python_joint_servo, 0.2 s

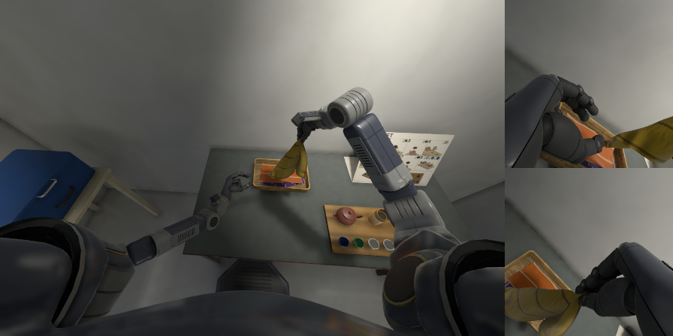R joints 39 57 -59 101 40 -89 24, 539 -152 429, 0 0 -100, 97 25 0, 0, tips 13 40 125, 23 48 125, 5 49 126, -10 43 56, -22 42 51. L joints 73 29 -129 71 57 32 61, 481 43 212, 41 -90 -14, -91 -41 0, 26, tips 15 -26 125, 24 -67 125, 6 -67 125, -10 -40 66, -21 -39 59. Torso joints 780. Base. Head 3 56. Camera 103 3 870, 56 3 -83, 5 -100 0
right.servo_j([0.676, 0.991, -1.027, 1.763, 0.706, -1.545, 0.423])
right.gripper.move(0.000)
right.move_thumb(0.013, 0.040, 0.125)
right.move_index(0.023, 0.048, 0.125)
right.move_middle(0.005, 0.049, 0.126)
right.move_ring(-0.010, 0.043, 0.056)
right.move_little(-0.022, 0.042, 0.051)
left.servo_j([1.266, 0.514, -2.254, 1.235, 0.996, 0.564, 1.069])
left.gripper.move(0.026)
left.move_thumb(0.015, -0.026, 0.125)
left.move_index(0.024, -0.067, 0.125)
left.move_middle(0.006, -0.067, 0.125)
left.move_ring(-0.010, -0.040, 0.066)
left.move_little(-0.021, -0.039, 0.059)
torso.move(0.780)
base.move(0.000, 0.000, 0.000)
head.move(0.050, 0.976)

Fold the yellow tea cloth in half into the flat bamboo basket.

right.servo_j([0.661, 0.992, -1.027, 1.766, 0.680, -1.561, 0.467])
right.move_thumb(0.018, 0.066, 0.115)
right.move_index(0.021, 0.040, 0.121)
right.move_middle(0.005, 0.037, 0.119)
right.move_ring(-0.011, 0.043, 0.056)
right.move_little(-0.021, 0.041, 0.052)
left.servo_j([1.321, 0.484, -2.280, 1.249, 1.016, 0.563, 1.034])
left.gripper.move(0.027)
left.move_index(0.024, -0.068, 0.126)
